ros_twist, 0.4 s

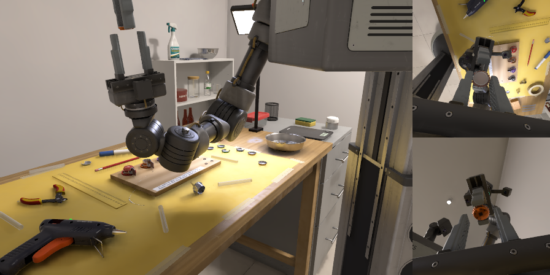R 436 -34 380, 8 11 99, 85 51 -13, 43. L 439 -32 411, -9 -11 -99, 50 -87 5, 29. Base. Camera 291 580 357, -1 -96 -28, -100 1 0

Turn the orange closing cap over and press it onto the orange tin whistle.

right_twist: {linear: {x: 0.002, y: 0.002, z: 0.030}, angular: {x: 0.00, y: 0.00, z: 0.00}}
right_gripper: {position: 0.043}
left_twist: {linear: {x: 0.000, y: 0.000, z: 0.000}, angular: {x: 0.00, y: 0.00, z: 0.00}}
left_gripper: {position: 0.026}
cmd_vel: {linear: {x: 0.000, y: 0.000}, angular: {z: 0.000}}
